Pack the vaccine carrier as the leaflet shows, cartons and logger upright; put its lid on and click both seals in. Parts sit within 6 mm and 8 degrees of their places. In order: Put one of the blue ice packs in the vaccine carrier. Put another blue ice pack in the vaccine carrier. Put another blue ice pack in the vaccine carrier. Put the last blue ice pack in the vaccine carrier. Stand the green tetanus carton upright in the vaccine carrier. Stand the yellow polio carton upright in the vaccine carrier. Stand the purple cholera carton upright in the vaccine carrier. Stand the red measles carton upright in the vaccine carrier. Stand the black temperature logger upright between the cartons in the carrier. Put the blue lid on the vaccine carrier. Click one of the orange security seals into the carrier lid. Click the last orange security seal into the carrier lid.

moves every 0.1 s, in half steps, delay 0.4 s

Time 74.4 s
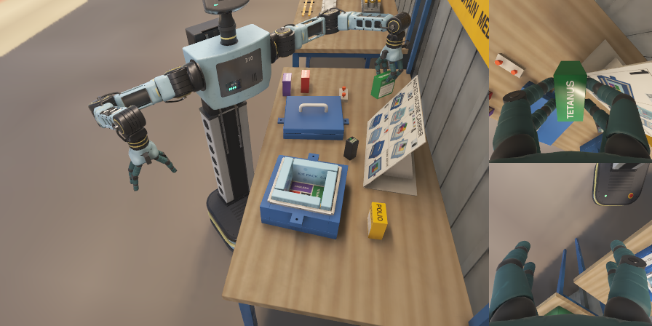C545 R409680429500600500585500553112t519434631i519566631m481566631r481434631e363652484 L632687561502600501552500415038t519527631i519472631m481473631r481527631e579644616

L397500437497442503500e511502487
L410500446497454503500e514498484
L430500457499468504500e516498484
L454500474499480502500
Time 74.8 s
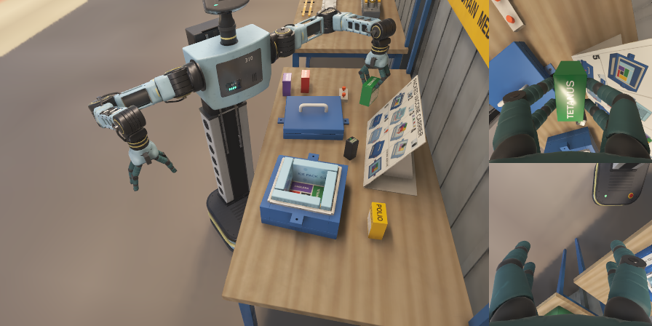C545 R409680429500600500585500553112t519434631i519566631m481566631r481434631e363652484 L614687551501600501582499443038t519527631i519472631m481473631r481527631e579645617

L475500487
hold
hold
L497498501499500502500
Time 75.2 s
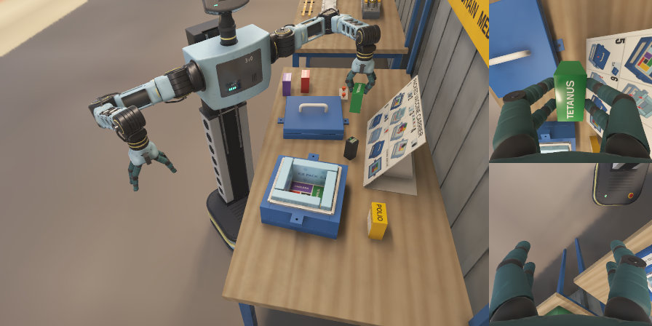C545 R409680429500600500585500553112t519434631i519566631m481566631r481434631e363652484 L601687543501600500594499465038t519527631i519472631m481473631r481527631e581644615

hold
hold
hold
B502496500
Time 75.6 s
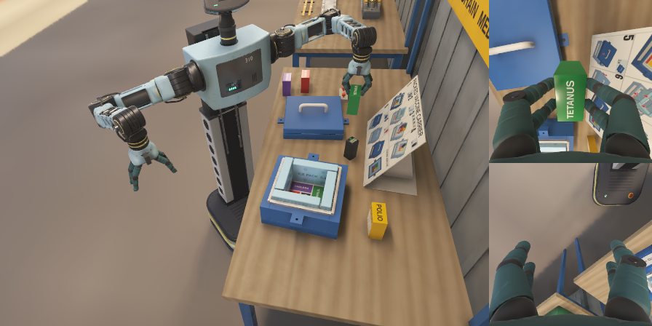C545 R409680429500600500585500553112t519434631i519566631m481566631r481434631e363652484 L598687541500600500595500469038t519527631i519472631m481473631r481527631e581644614

B507488500
B512480500
B516472501
B520464501
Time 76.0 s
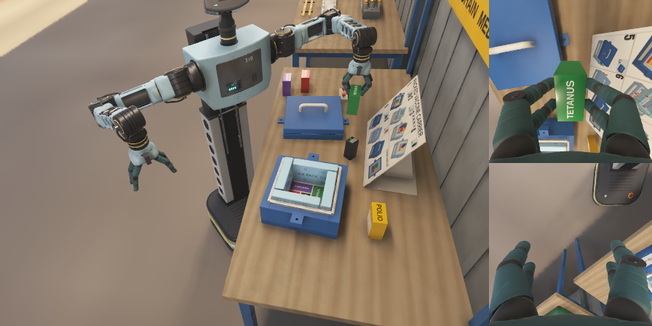C545 R409680429500600500585500553112t519434631i519566631m481566631r481434631e363652483 L598687541500600500595500469038t519527631i519472631m481473631r481527631e581644614

L497498497 B524458501
B527453500
B529448501
B531444501
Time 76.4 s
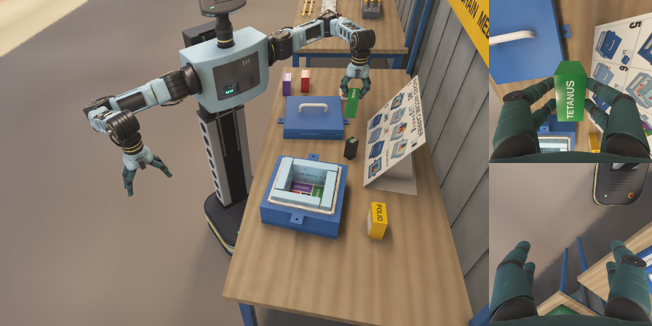C545 R404680419500600500584500554112t519434631i519566631m481566631r481434631e357652471 L593687531500600500595500469038t519527631i519472631m481473631r481527631e575644602

B532442501
B533441501
B534441501
B533442501
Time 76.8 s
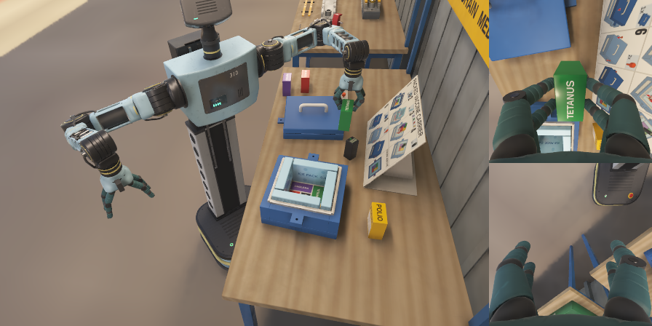C545 R395680401500600500584500554112t519434631i519566631m481566631r481434631e348652455 L583687513500600500595500469038t519527631i519472631m481473631r481527631e566644586

B531444501
B529447501
B527452500
B524458500
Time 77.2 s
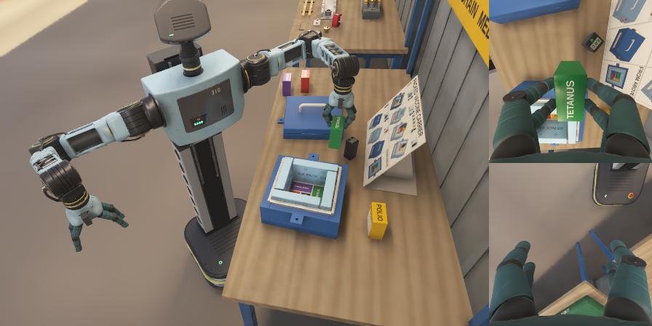C545 R381680374500600500584500554112t519434631i519566631m481566631r481434631e334652428 L569687487500600500595500470038t519527631i519472631m481473631r481527631e551644560

B520465501
B516472501
B512479500
B507487500
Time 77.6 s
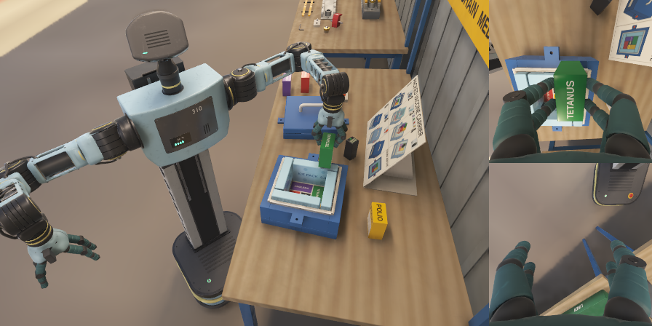C545 R368681350500600500584500554112t519434631i519566631m481566631r481434631e322652405 L556687463500600500595500470038t519527631i519472631m481473631r481527631e539644537

hold
hold
hold
hold
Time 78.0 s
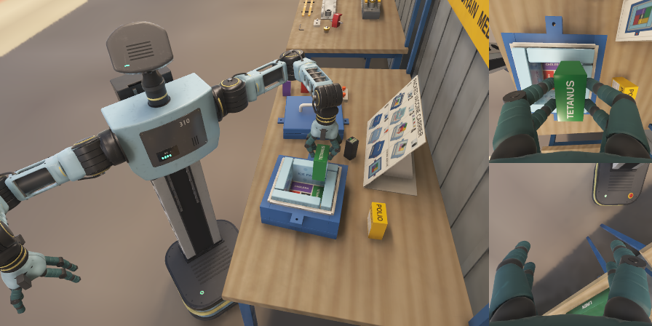C545 R361680336500600500584500554112t519434631i519566631m481566631r481434631e314652390 L549687449500600500595500470038t519527631i519472631m481473631r481527631e531644523

hold
hold
hold
hold
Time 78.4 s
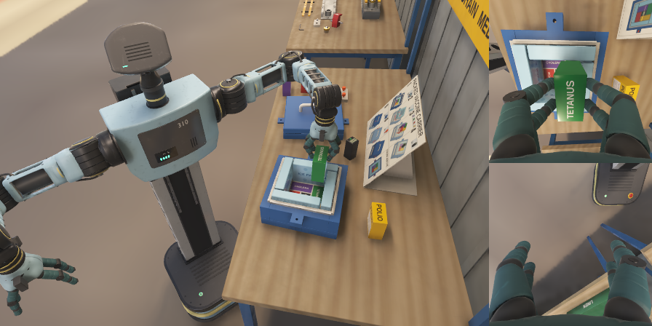C545 R361680336500600500584500554112t519434631i519566631m481566631r481434631e314652390 L549687450500600500595500470038t519527631i519472631m481473631r481527631e531644523

hold
hold
hold
hold
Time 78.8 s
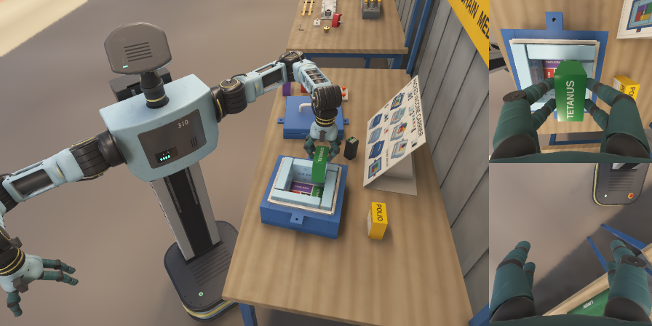C545 R361680336500600500584500554112t519434631i519566631m481566631r481434631e314652390 L549687449500600500595500470038t519527631i519472631m481473631r481527631e531644522

hold
hold
hold
hold
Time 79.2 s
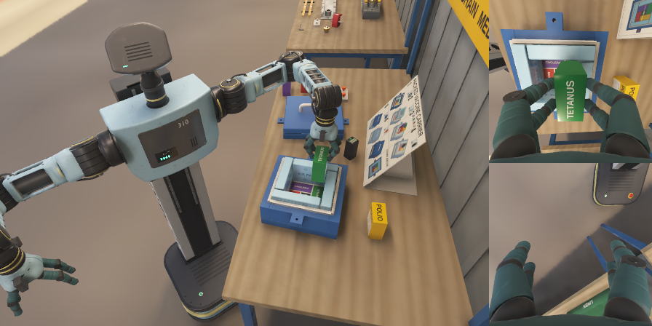C545 R361680336500600500584500554112t519434631i519566631m481566631r481434631e314652390 L549687449500600500595500470038t519527631i519472631m481473631r481527631e531644522

L499498504
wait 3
L497504497500502500500
L496512494498504499500
L496516494
L496520499
L497520501
L499522502
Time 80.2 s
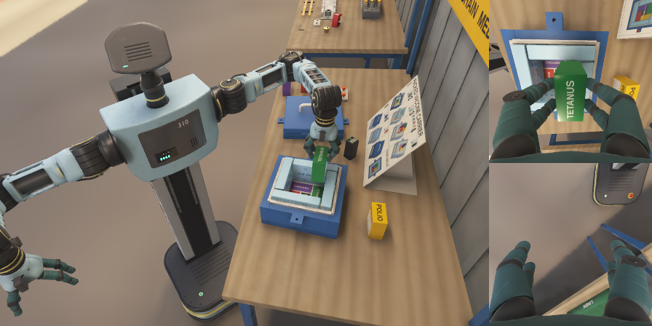C545 R361680336500600500584500554112t519434631i519566631m481566631r481434631e314652390 L549687449500600500595500469038t519527631i519472631m481473631r481527631e531644523

L499528502
L499536502
L499546504
L501552504
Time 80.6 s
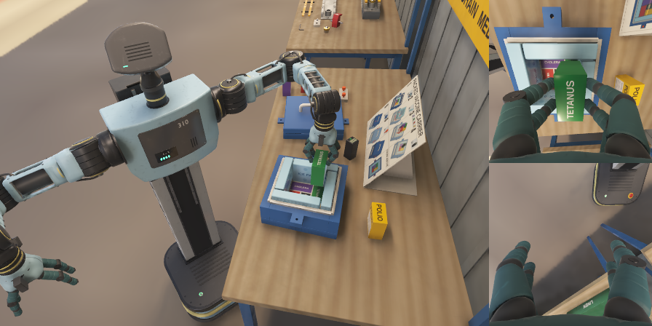C545 R361680336500600500584500554112t519434631i519566631m481566631r481434631e314652390 L548692448500600500595500468038t519527631i519472631m481473631r481527631e531644523

L503558505
L504558506
L503546505
L501532503
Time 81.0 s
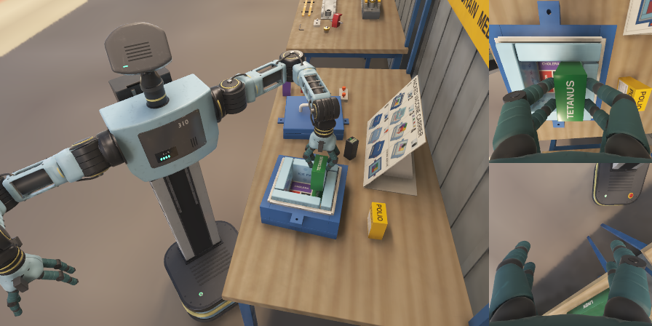C545 R361680336500600500584500554112t519434631i519566631m481566631r481434631e314652390 L548698448500600500595500468038t519527631i519472631m481473631r481527631e531644523

L499518502
L499510502
hold
hold
